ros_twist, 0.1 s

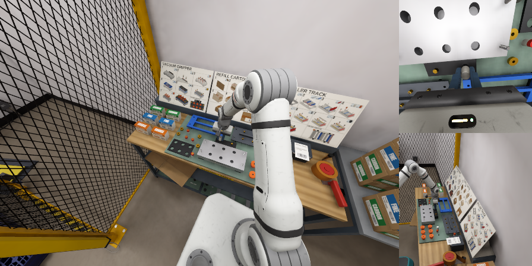R 508 295 870, 0 0 -100, -10 100 0, 19. Base. Camera -10 184 1574, 55 28 -79, 46 -89 0

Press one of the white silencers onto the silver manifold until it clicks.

twist: {linear: {x: 0.000, y: 0.000, z: 0.000}, angular: {x: 0.00, y: 0.00, z: 0.00}}
gripper: {position: 0.000}
cmd_vel: {linear: {x: 0.000, y: 0.000}, angular: {z: 0.00}}
